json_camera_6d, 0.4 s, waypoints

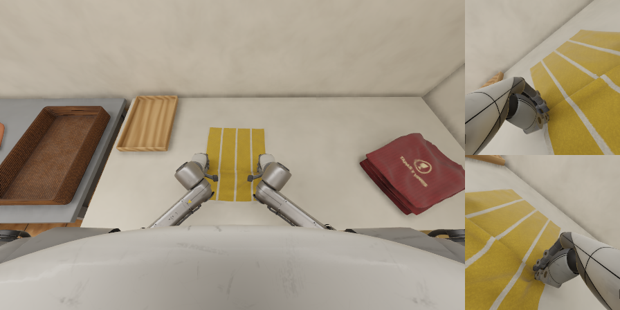R 135 74 786, 1 49 87, 2 -87 49, 0, tips 17 41 135, 27 51 135, 5 53 136, -11 51 131. L -128 70 790, 0 48 88, -1 88 -48, 0, tips 18 -47 132, 24 -60 135, 7 -60 134, -11 -57 132. Base. Head 0 60. Camera 740, 0 -49 -87
{"right": {"position": [0.135, 0.074, 0.786], "rotation": [-1.000, -0.012, 0.013, 0.016, -0.871, 0.492], "gripper": 0.000, "thumb": [0.017, 0.041, 0.135], "index": [0.027, 0.051, 0.135], "middle": [0.005, 0.053, 0.136], "ring": [-0.011, 0.051, 0.131]}, "left": {"position": [-0.128, 0.070, 0.790], "rotation": [1.000, 0.012, -0.006, -0.013, 0.876, -0.482], "gripper": 0.000, "thumb": [0.018, -0.047, 0.132], "index": [0.024, -0.060, 0.135], "middle": [0.007, -0.060, 0.134], "ring": [-0.011, -0.057, 0.132]}, "base": [0.000, 0.000, 0.000], "head": [0.001, 1.052]}

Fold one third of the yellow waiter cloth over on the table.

{"right": {"position": [0.135, 0.061, 0.777], "rotation": [-1.000, -0.012, 0.013, 0.017, -0.871, 0.492], "gripper": 0.000, "thumb": [0.020, 0.065, 0.125], "index": [0.022, 0.041, 0.130], "middle": [0.005, 0.045, 0.132], "ring": [-0.011, 0.051, 0.131]}, "left": {"position": [-0.129, 0.058, 0.780], "rotation": [1.000, 0.012, -0.006, -0.013, 0.876, -0.481], "gripper": 0.000, "thumb": [0.019, -0.060, 0.127], "index": [0.023, -0.051, 0.131], "middle": [0.007, -0.056, 0.132], "ring": [-0.011, -0.057, 0.132]}, "base": [0.000, 0.000, 0.000], "head": [0.000, 1.052]}
